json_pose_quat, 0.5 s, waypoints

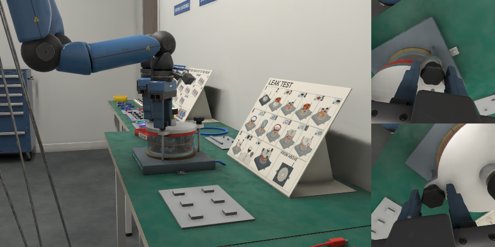R 455 -153 147, 0 0 -100, 64 76 0, 42. L 460 6 145, 1 0 -100, 65 76 0, 41. Base. Camera 174 -1214 342, 31 93 -18, 95 -31 1
{"right": {"position": [0.455, -0.153, 0.147], "rotation": [0.001, -0.343, -0.939, -0.001], "gripper": 0.042}, "left": {"position": [0.460, 0.006, 0.145], "rotation": [0.003, 0.345, 0.938, -0.001], "gripper": 0.041}, "base": [0.000, 0.000, 0.000]}

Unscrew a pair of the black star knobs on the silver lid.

{"right": {"position": [0.455, -0.153, 0.146], "rotation": [0.001, -0.769, -0.639, 0.000]}, "left": {"position": [0.461, 0.006, 0.146], "rotation": [0.003, 0.768, 0.640, 0.001]}}
